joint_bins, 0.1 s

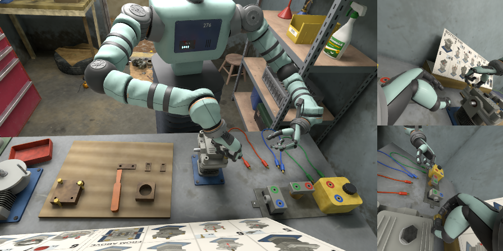R joints 79 45 -68 90 89 -62 35, 560 -44 158, -1 -1 -100, 69 73 -1, 2, tips 14 29 89, 15 50 92, 5 36 61. L joints 33 43 -24 85 130 -50 24, 541 135 157, -20 -95 -26, -98 21 0, 12, tips 13 -22 104, 13 -56 105, 5 -37 62. Torso joints 259. Base. Camera 871 -293 678, -65 24 -72, 29 96 6

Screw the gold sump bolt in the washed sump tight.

134 122 121 133 115 97 199 0 128 128 128 128 128 128 128 128 127 128 128 128 128 128 128 128 38 128 128 128 128 128 128 128 128 128 128 128 128 128
